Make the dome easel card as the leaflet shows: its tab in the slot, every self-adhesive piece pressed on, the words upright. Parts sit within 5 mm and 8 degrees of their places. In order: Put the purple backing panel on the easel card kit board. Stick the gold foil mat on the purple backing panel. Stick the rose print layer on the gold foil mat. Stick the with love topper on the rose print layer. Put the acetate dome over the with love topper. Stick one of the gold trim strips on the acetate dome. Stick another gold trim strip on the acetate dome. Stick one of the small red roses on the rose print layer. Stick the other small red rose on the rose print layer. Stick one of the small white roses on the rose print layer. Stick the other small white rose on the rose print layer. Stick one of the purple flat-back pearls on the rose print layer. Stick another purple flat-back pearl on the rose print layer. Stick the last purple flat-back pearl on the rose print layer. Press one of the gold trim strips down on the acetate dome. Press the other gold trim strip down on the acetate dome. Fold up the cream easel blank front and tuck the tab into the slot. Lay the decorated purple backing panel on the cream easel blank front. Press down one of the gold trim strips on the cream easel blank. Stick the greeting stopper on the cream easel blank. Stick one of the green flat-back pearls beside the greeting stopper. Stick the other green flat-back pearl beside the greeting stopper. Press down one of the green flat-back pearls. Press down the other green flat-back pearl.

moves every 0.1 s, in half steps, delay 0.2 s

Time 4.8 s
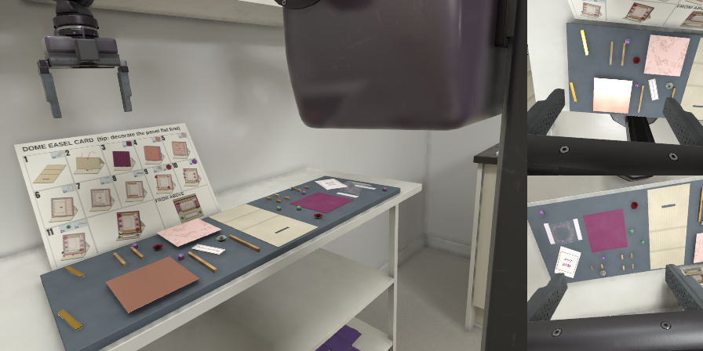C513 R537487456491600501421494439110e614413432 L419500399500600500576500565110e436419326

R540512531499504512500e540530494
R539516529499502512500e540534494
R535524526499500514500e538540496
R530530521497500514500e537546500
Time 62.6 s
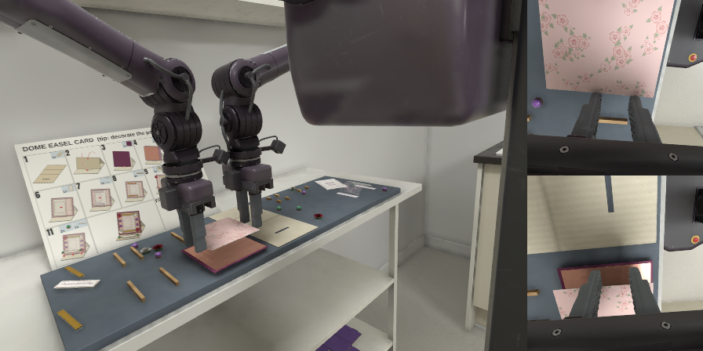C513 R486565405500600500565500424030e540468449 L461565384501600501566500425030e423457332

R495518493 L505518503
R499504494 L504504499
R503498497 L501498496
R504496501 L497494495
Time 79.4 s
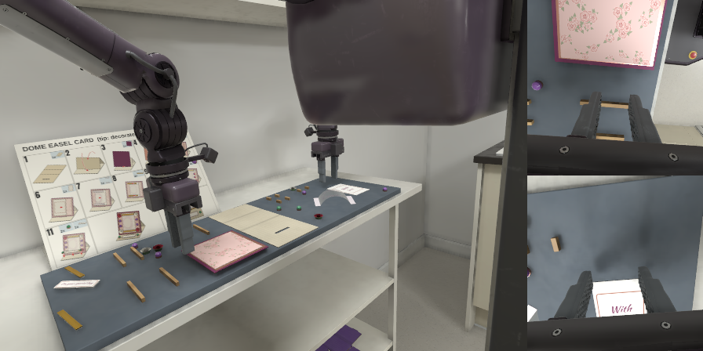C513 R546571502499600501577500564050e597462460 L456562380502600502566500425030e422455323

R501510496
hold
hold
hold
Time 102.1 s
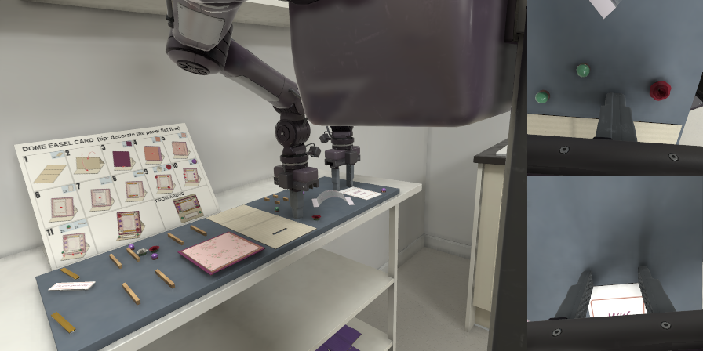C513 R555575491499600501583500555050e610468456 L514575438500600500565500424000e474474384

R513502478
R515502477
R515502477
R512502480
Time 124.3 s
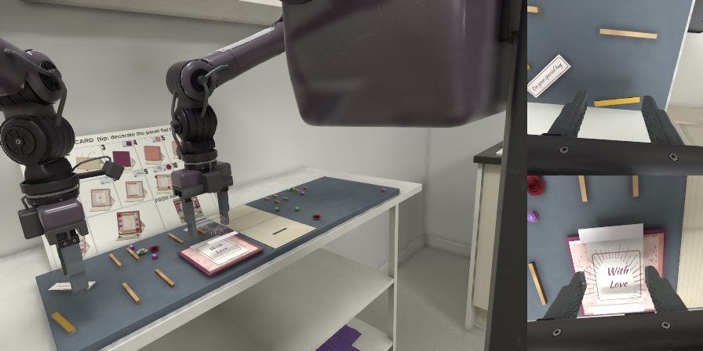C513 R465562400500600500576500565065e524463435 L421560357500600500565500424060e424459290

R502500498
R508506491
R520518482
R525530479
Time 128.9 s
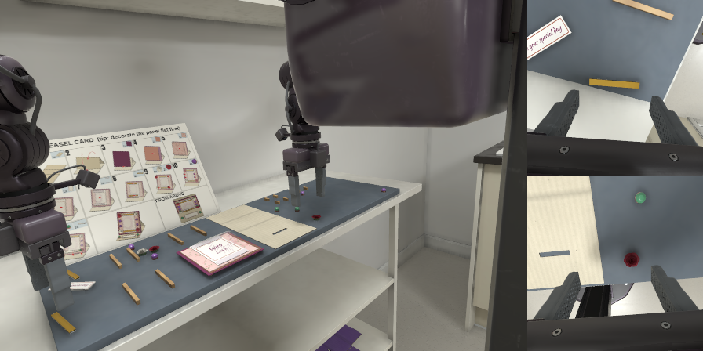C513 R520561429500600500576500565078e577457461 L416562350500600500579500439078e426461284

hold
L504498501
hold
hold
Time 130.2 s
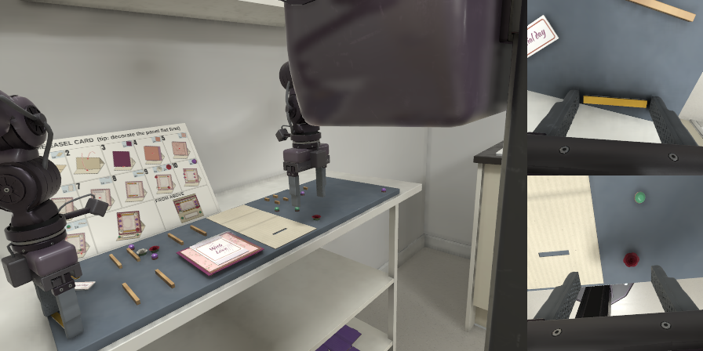C513 R520561429500600500576500565078e577457461 L416574351500600500579500439078e424464289

hold
hold
hold
hold
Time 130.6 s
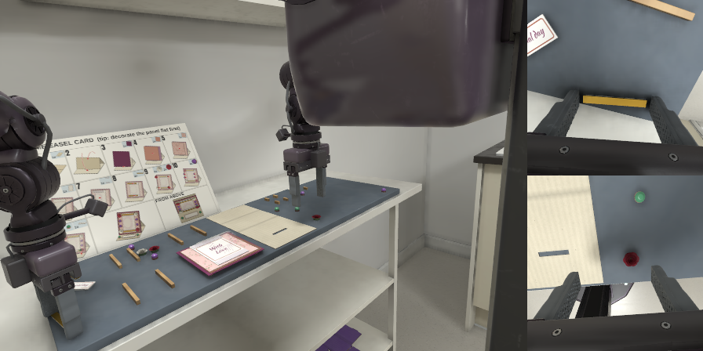C513 R520561429500600500576500565078e577457461 L416574351500600500579500439078e424464289

L504494501
L504470501
L505446503500504500500
L524442523500522500500
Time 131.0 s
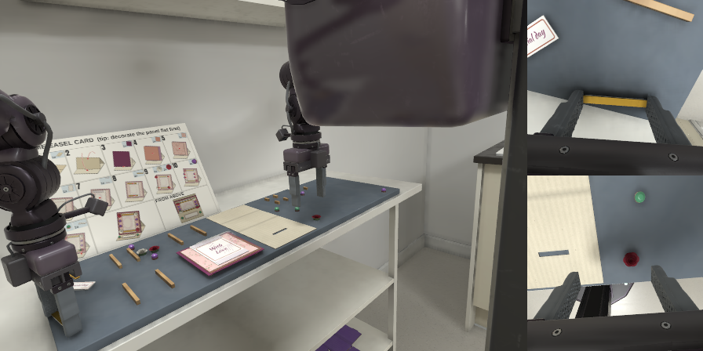C513 R520561429500600500576500565078e577457461 L416573351500600500579500439070e425464289

L545452548500546500500
L562472572500566502500
L573490589500580500500
L579498592500586500500
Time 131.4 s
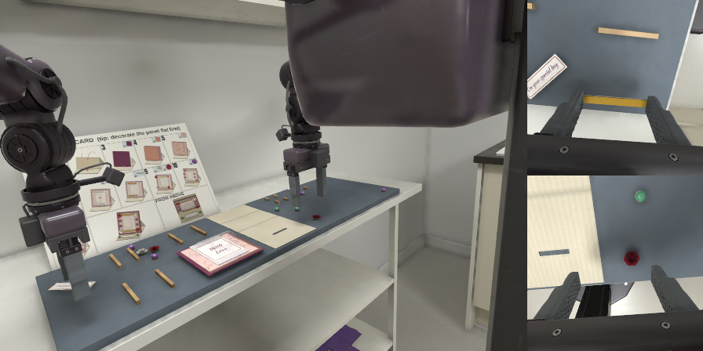C513 R520561429500600500576500565078e577457461 L422562358500600500561500421070e424461290

L581500593500586500500
R502498498 L581500591500586500500e501492621
L581498591500586500500e511488621
L579498590500586500500e523492621
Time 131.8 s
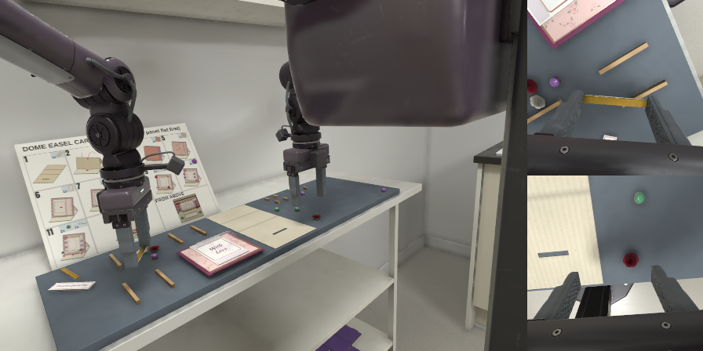C513 R520561429500600500576500565078e577457461 L439562379500600499499499400070e421460313

L577498590500584500500e531494613
L567498578502572498500e537498596
L553498560500556498500
L528498531500532500500
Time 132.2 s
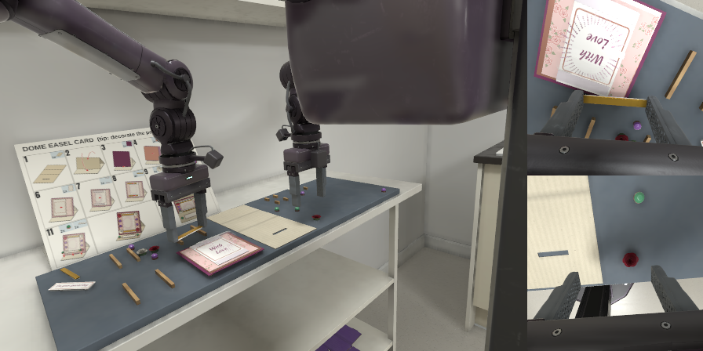C513 R520561429500600500576500565078e577457461 L457562399500600499439499421070e426458339

L509498506502510500500
hold
hold
hold
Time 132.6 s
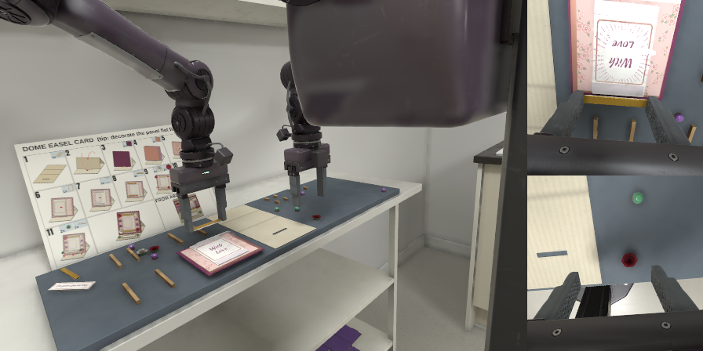C513 R520561429500600500576500565078e577457461 L462562406500600500424500435070e430458349

hold
L498500498
L497500497
hold
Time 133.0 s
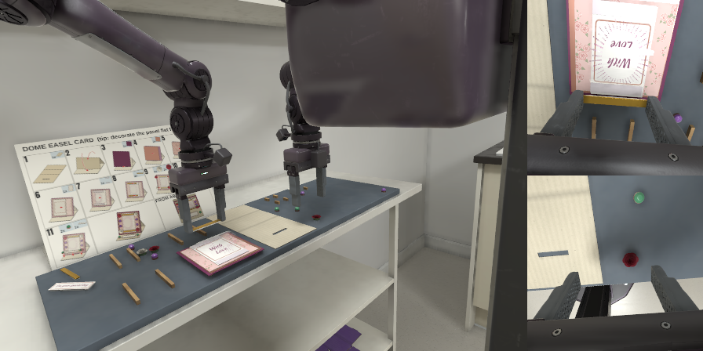C513 R520561429500600500576500565078e577457461 L462562405500600500424500435070e430458348

hold
hold
hold
L500516498
L500532498
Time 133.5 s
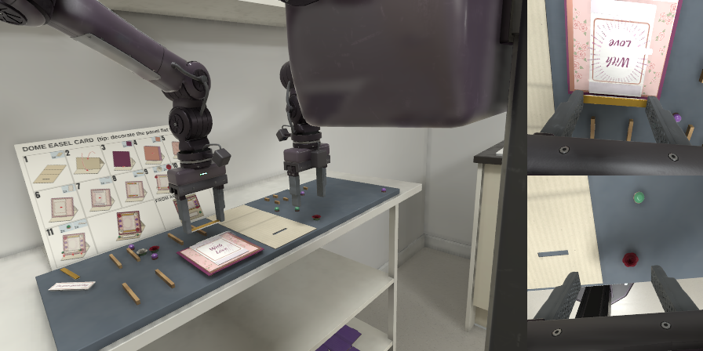C513 R520561429500600500576500565078e577457461 L461562405500600500424500435070e430458348

L500538498
L500534500
L500526498
L501516496
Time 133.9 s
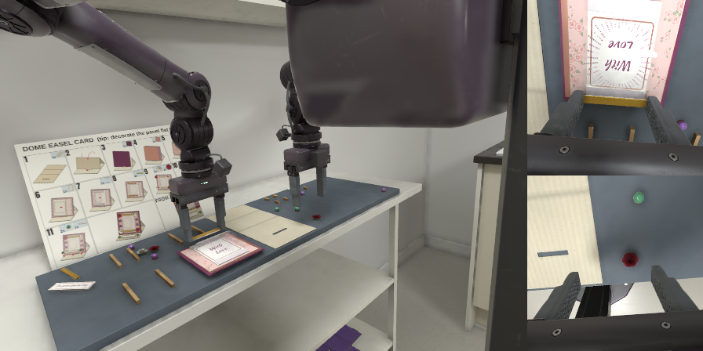C513 R520561429500600500576500565078e577457461 L461568405500600500424500435070e430461349

L501512494
L501510494500500498510
L501506494500500498507
L501504494
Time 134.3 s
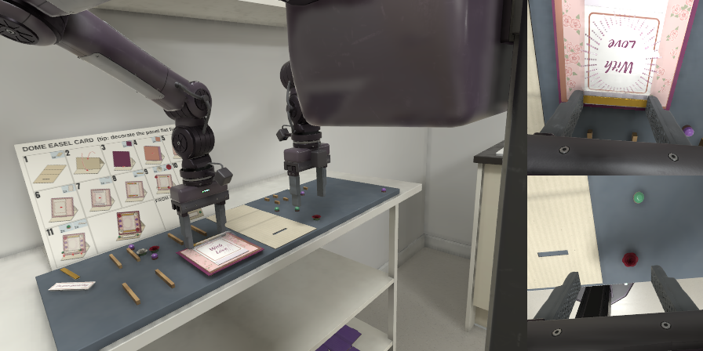C513 R520561429500600500576500565078e577457461 L461571406499600500424500435070e431463350

hold
hold
hold
hold
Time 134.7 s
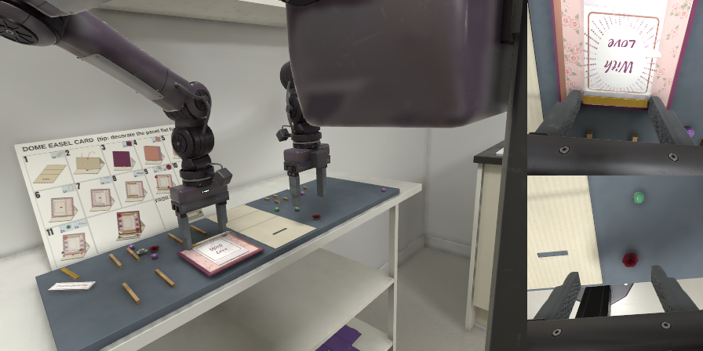C513 R520561429500600500576500565078e577457461 L461572406500600500424500435077e431463350

hold
L503466497
L499438496500502500500
L477450491500512500500
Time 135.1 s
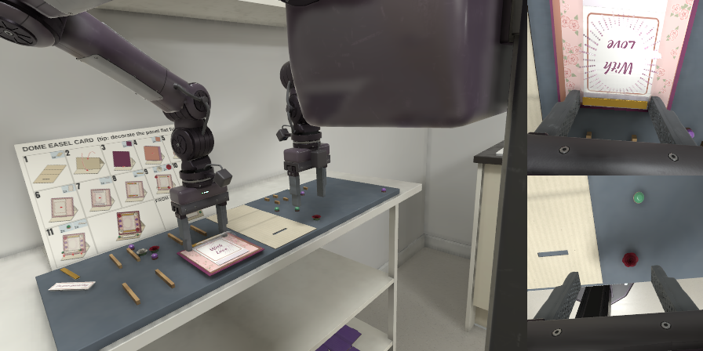C513 R520561429500600500576500565078e577457461 L461571405500600500424500435077e431463350

L452476484500528500500e489472475
L421490477500548500500e487472467
L398496472500562500500e486476460
L389500466500566500500e486480458
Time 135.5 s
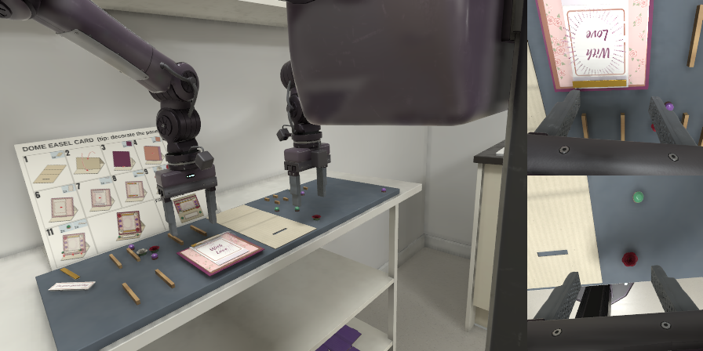C513 R520561429500600500576500565078e577457461 L454562403500600500415500448077e428457345

L386498468500568500500e486492458
L388498468500568500500e487508463
L389498466500568500500e487518463
L389498466500570502500e490520469
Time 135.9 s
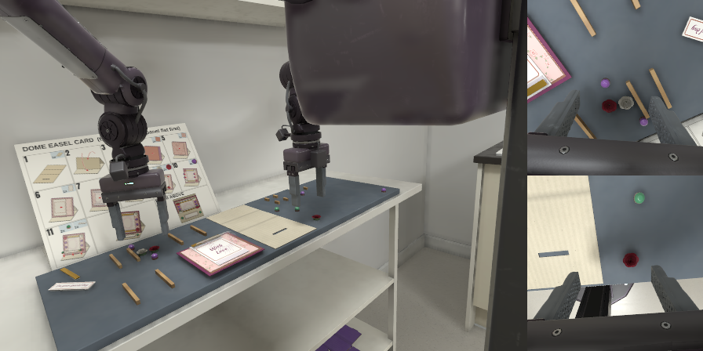C513 R520561429500600500576500565078e577457461 L431562398500600500401500489077e425452335

L392500469500568502500e494522482
L407500474500558500500e497520495
L431498479500544500500e499516504
L466496489500524502500e499512504
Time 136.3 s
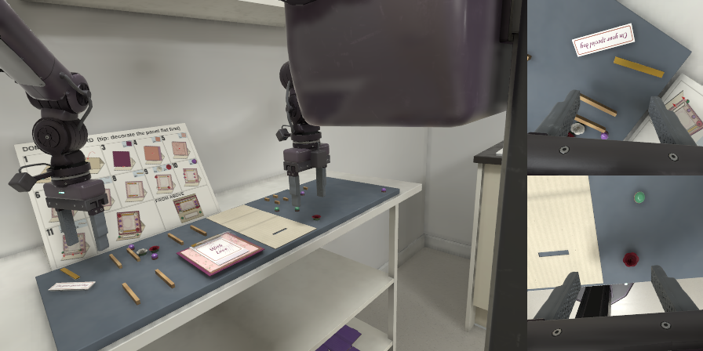C513 R520561429500600500576500565078e577457461 L403562390500600500411500545077e422456327

L493498496500508502500
L502498498
hold
hold
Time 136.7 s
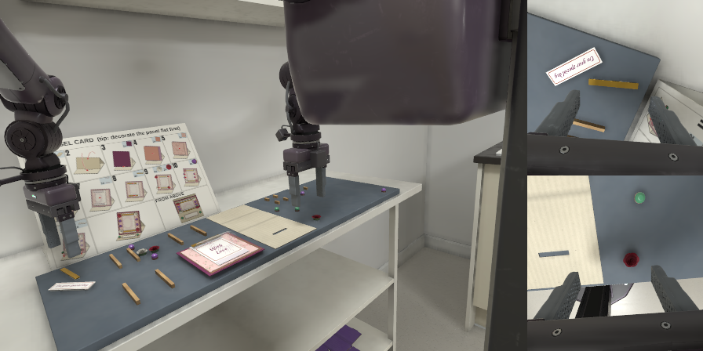C513 R520561429500600500576500565078e577457461 L396562388500600500419500559077e422458326

hold
L504498499
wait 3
R517504518500528500460 L504520499
R528508532500552500460 L504544499500502500500
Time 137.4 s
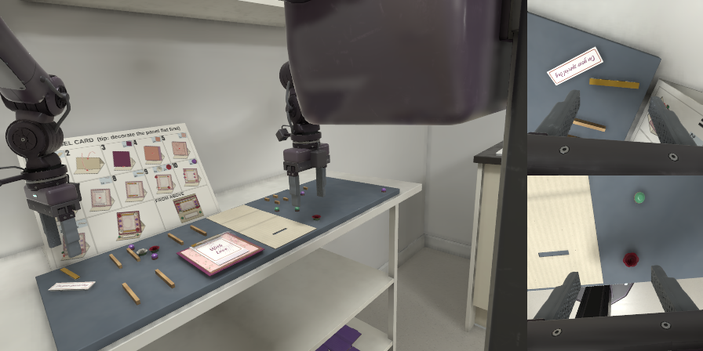C513 R520561429500600500576500565078e577457461 L397562388500600500419500559077e422458326

R524506523500538500460 L506552499
R510500508500514500500 L506546501
R502498498500502500461 L502530498
L501514496502500500490
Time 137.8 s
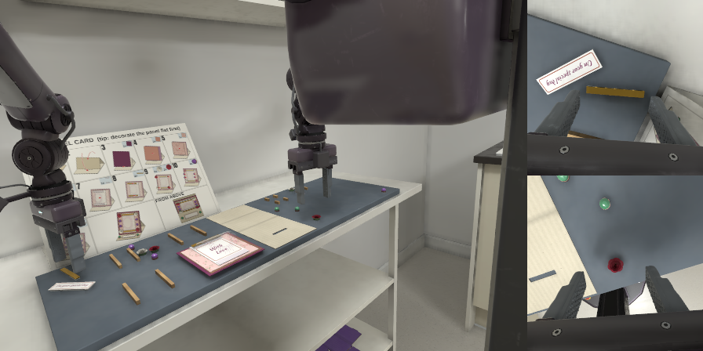C513 R524562434500600500590500544059e583459461 L397571388500600500419500559077e422462329

hold
hold
hold
R502500500 L502498500
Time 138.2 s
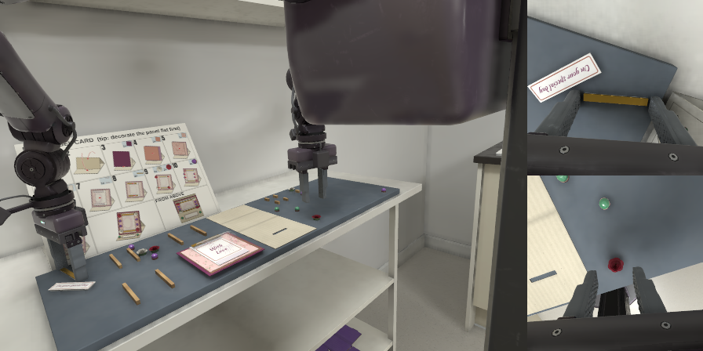C513 R524562434500600500590500544036e584459461 L397575388500600500419500559077e423465329

hold
L502494498
L502472498
L507450497500498500500
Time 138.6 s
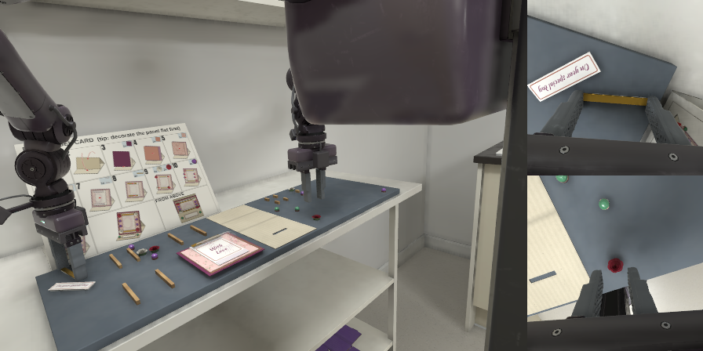C513 R524562434500600500590500544027e584459461 L397574388500600500419500559070e423465329

L531442498500486500500
L562446497500472500500
L591468497500458500500
L609490498498448500500
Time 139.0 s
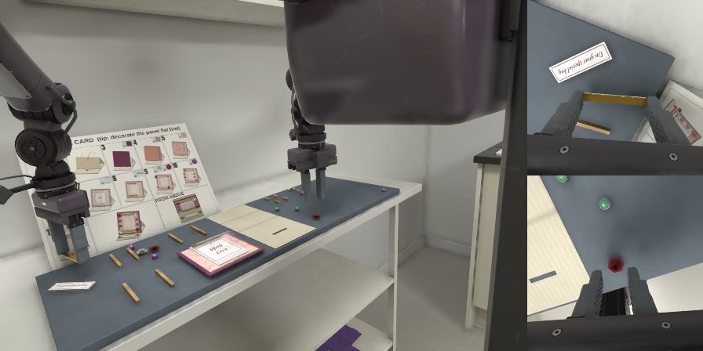C513 R524562434500600500590500544027e584459461 L402564388500600500415500553070e422460326

L617500498498444500500
L616500500500444500500e501510506
L617500498500444500500e501510516
L616498500500442500500e503514525
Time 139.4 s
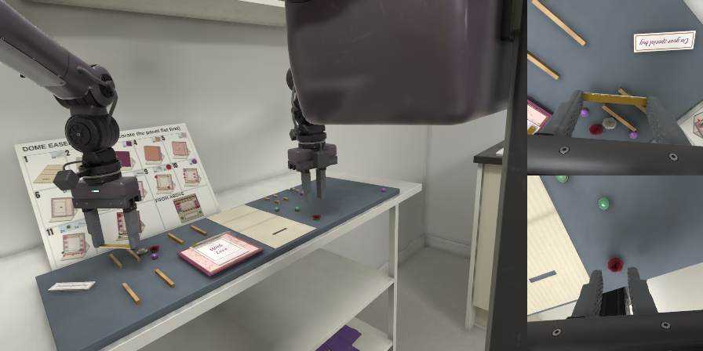C513 R524562434500600500590500544027e584459461 L425562388500600500401500516070e421461321

L617498498500442498500e505518534
L615500498500444498500e508522540
L615500500500444500500e511518553
L613500499500444500500e515502565
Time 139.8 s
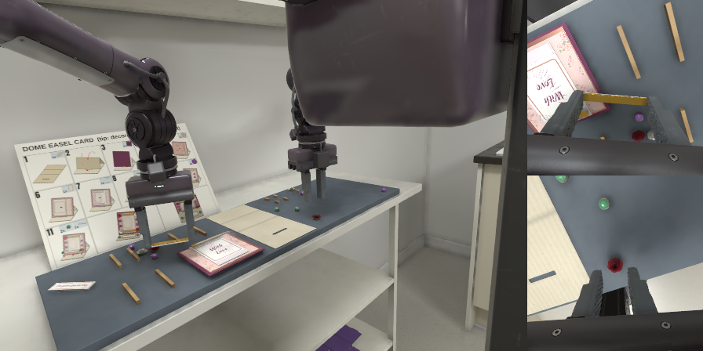C513 R524562434500600500590500544027e584459461 L451562388500600500404500473070e422464325

L597498498500452500500e519498563
L574498497500464500500
L540500496500480498500
L511500496
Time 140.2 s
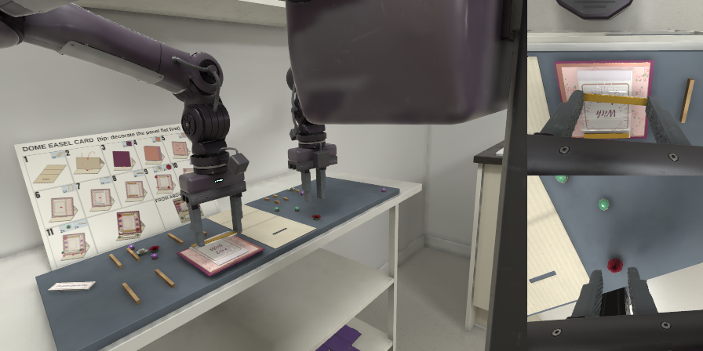C513 R524562434500600500590500544027e583459461 L474562388499600500420499439070e425465338

L498500498500498500500
hold
hold
hold
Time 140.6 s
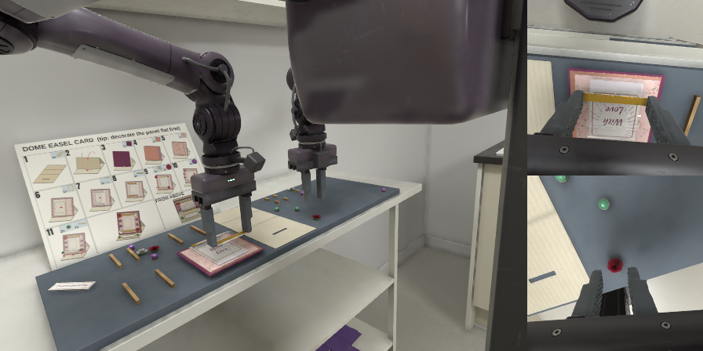C513 R524562434500600500590500544027e583459461 L477562388500600500424500435070e427467341

hold
hold
R499498496 L498498498
hold
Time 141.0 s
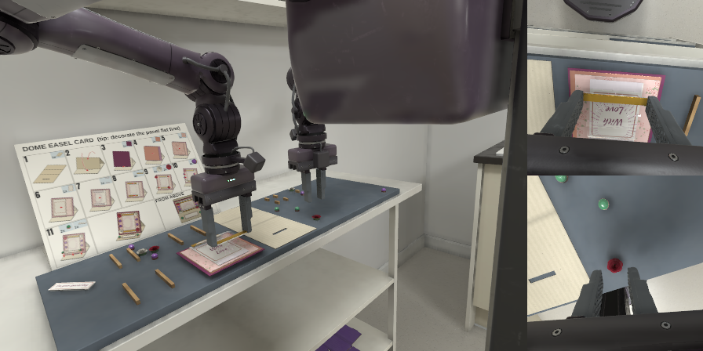C513 R524562434500600500590500544027e583459461 L477562388500600500424500435070e427467341

hold
hold
R502520498 L504516493
R503540497 L504532489500498500500
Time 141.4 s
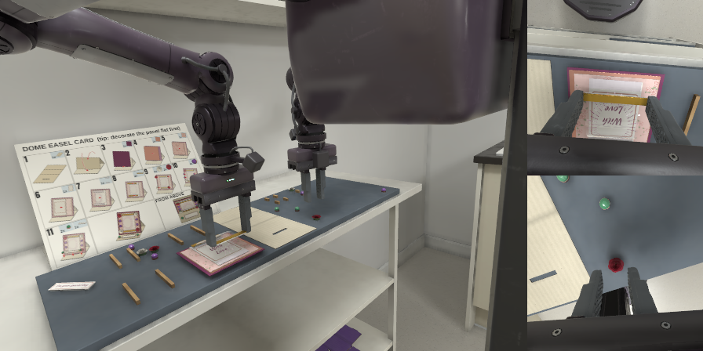C513 R524562434500600500590500544027e583459461 L476562388500600500424500435070e427467341

R501548496 L504538491
R500544498 L503536497
R502528498 L500528498
R502510498 L500518498
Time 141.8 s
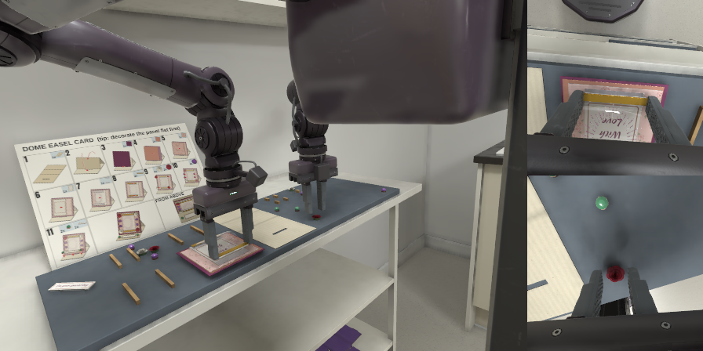C513 R524571434500600500590500544027e581463461 L477569387500600500425500434070e427470341

R500502498 L501510496
L501508496
hold
R500500500500500500488
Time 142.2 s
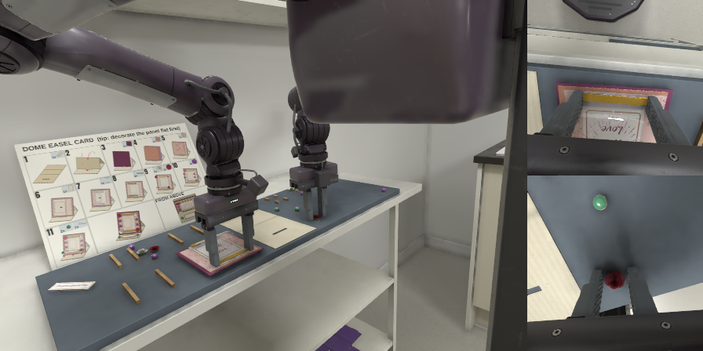C513 R524574433500600500590500544027e581465461 L477571387500600501425500434070e427472342

hold
R500498498
hold
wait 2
L501506496500500500507
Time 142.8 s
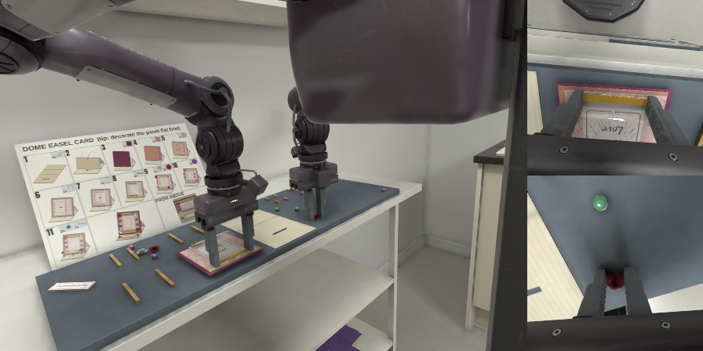C513 R524574434500600500590500544018e580465461 L477571387500600500425500434070e427472342

L501504496
L501502496
hold
hold
hold
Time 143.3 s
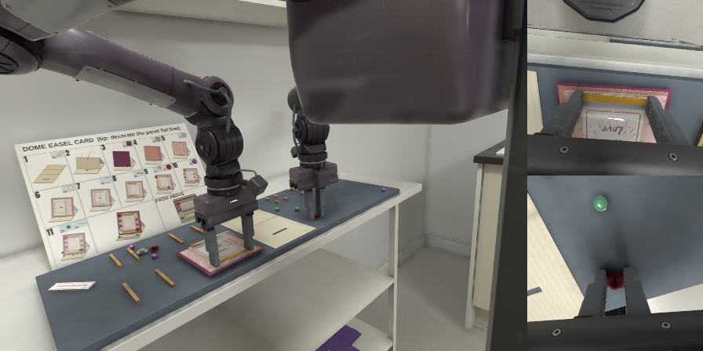C513 R524574434500600500590500544018e580465461 L477571387500600501425500434071e427472341

hold
hold
R500474498 L501470496
R497450493500504500500e502470500 L498442498498498502460e498486498
R481444475500522500500 L483450505500486500460e495468493
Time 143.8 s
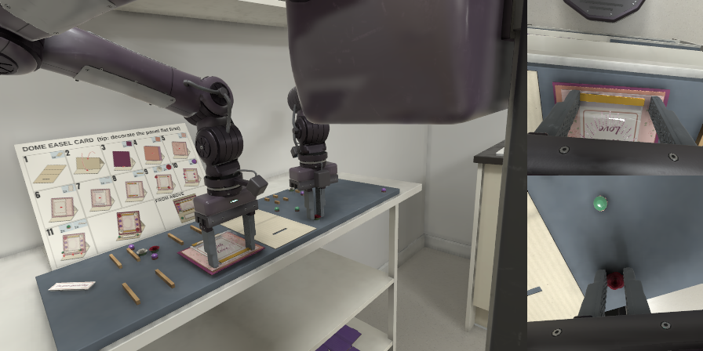C513 R524573434500600500590500544018e581465461 L477571387500600501425501434077e427472341

R461454453500542500500 L461474512500474500460
R438474434500560498500 L429490526500456500500
R424492423500572498500 L408498538500440500461
R420500416500578500500 L398500540500434500500
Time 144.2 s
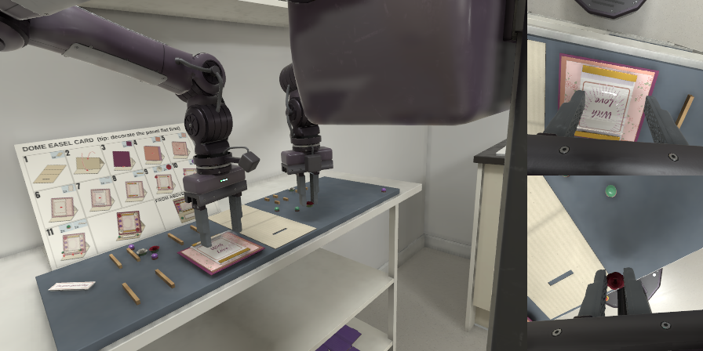C513 R518562427499600500598501522018e577460461 L471562389500600500435500424059e426466339

R422500414500580500500e393524465 L398498540500434500500
R424498414500582502500e391502454 L401498540500434500500
R427498419500580502500e397494445 L408498540502436500500
R439498432500568500500e415492447 L421498534502446502500
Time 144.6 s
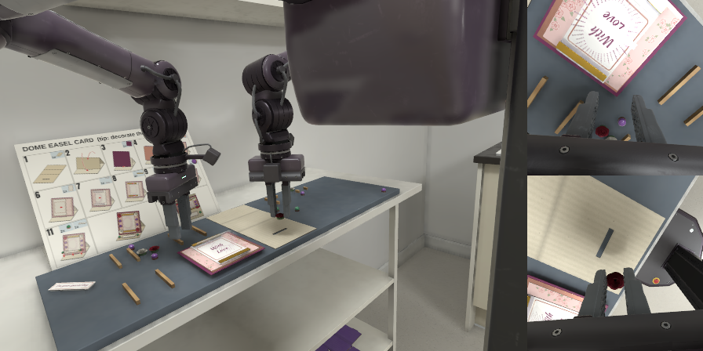C513 R500562409501600500593499463018e553466456 L448562399500600500481500402032e424467335

R454498447500550500500e443502459 L442498524500460502500
R479500473500526502500e476510480 L473498513500478500500
R497500493500508502500e493502494 L497496505
L506498501
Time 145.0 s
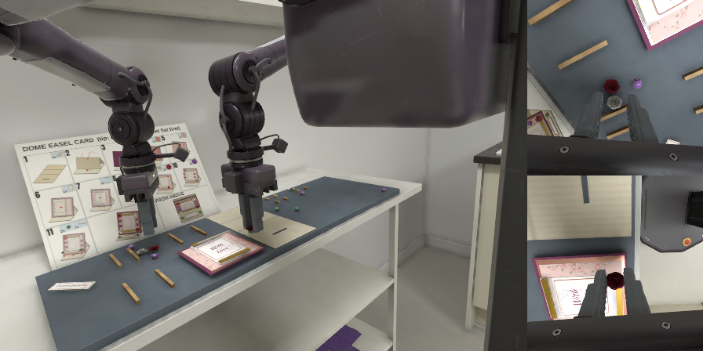C513 R487562395501600500568500426018e534465445 L432562405500600500518500402027e425468337

hold
hold
hold
hold
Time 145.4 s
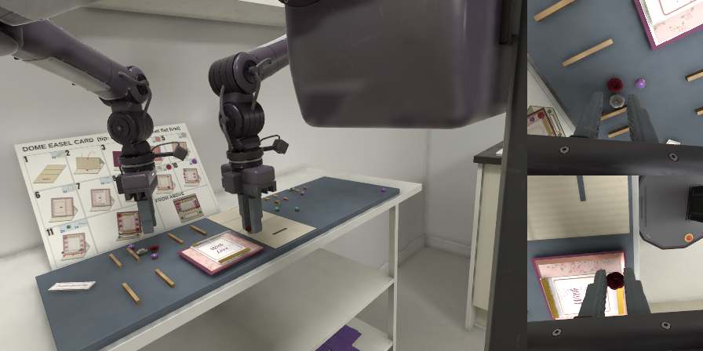C513 R487562395500600500567500425018e533465444 L432562406500600500519500402027e425468337

R502500500
hold
hold
R505514507 L504520501
R504530511 L504540501
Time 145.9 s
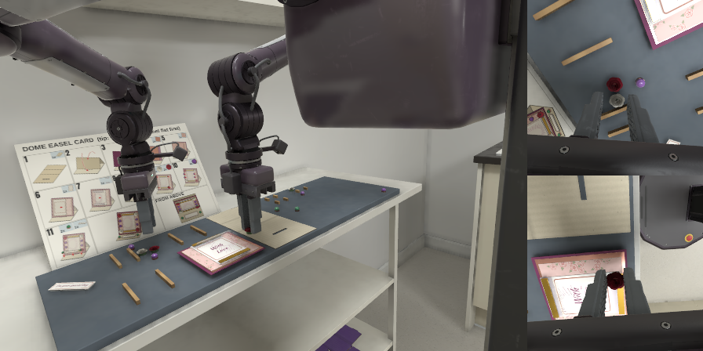C513 R487562395500600500567500425018e533465444 L432562406500600500519500402027e425468337

R502536509 L502548500
R503534503 L502544500
R504528499 L502528498
R504518499 L504510499
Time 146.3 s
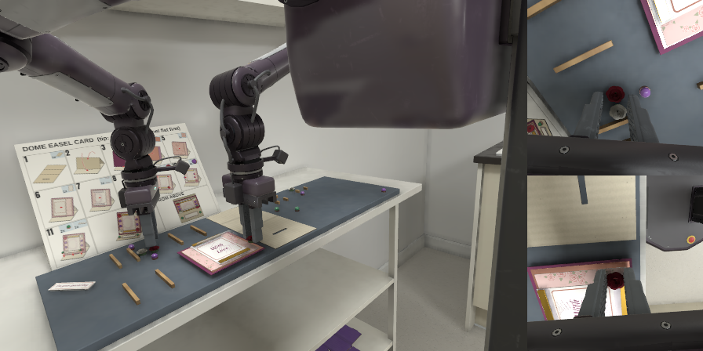C513 R487569397500600500567500425018e534468444 L432571406500600500519500402027e426472338

R502508498 L504502499
L502500498
hold
L502498500500500500488
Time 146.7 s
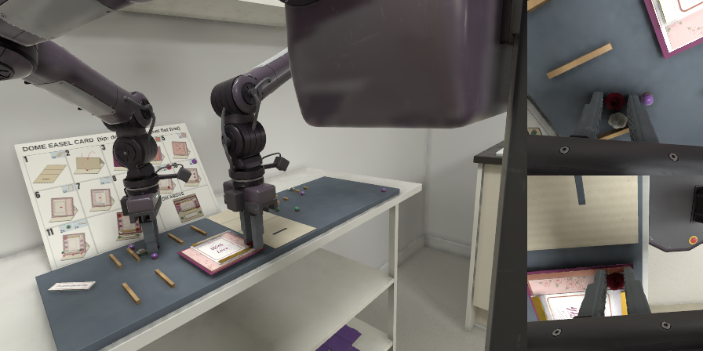C513 R487571397500600500567501425019e533470444 L432574406500600500519500402027e426474339

hold
hold
hold
hold
